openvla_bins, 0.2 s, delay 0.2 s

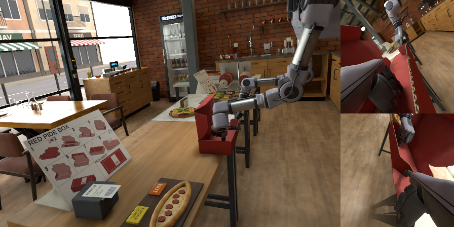R 465 43 1567, 27 89 37, -79 42 -45, 35, tips 21 44 80, 31 145 94, 5 43 74, -11 40 66, -27 37 60. L 282 143 1320, 14 82 55, -8 56 -82, 0, tips 22 -44 80, 20 -47 124, 5 -44 75, -11 -40 66, -27 -37 59. Base. Camera 1339, -11 -96 -27

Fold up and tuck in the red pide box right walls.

116 134 112 125 108 122 87 128 128 128 127 125 132 128 128 128 128 128 128 128 128 128 128 128 128 128 128 128 0 128 128 128 128 128 128 128 128 128 128 128 128 128 128 128 128 128 128
